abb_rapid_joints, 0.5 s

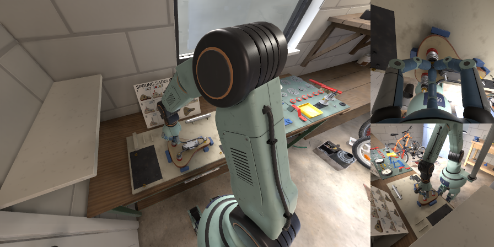R joints -14 22 115 -3 36 122, 414 107 110, 0 0 -100, -27 -96 0, 7, tips 0 -11 132, 10 6 132, -10 6 132. Torso joints 283. Base. Head -22 51. Camera 43 182 709, 59 -23 -77, -37 -93 0
MoveAbsJ [-14.1,22.0,114.7,-3.2,36.2,122.1], vmax, fine, tool0;
g_MoveTo 7.4;
Set_thumb [0.0,-11.5,132.2];
Set_index [10.3,6.3,132.4];
Set_middle [-10.0,5.7,132.3];
Set_torso [283.3];
Set_base [0.0,0.0,0.0];
Set_head [-21.6,50.8];

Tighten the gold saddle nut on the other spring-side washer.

MoveAbsJ [-14.1,22.2,114.6,-3.1,36.2,167.5], vmax, fine, tool0;
g_MoveTo 0.0;
Set_thumb [0.0,-11.0,131.7];
Set_index [9.3,5.8,131.4];
Set_middle [-9.1,5.2,131.3];
Set_head [-21.5,50.8];
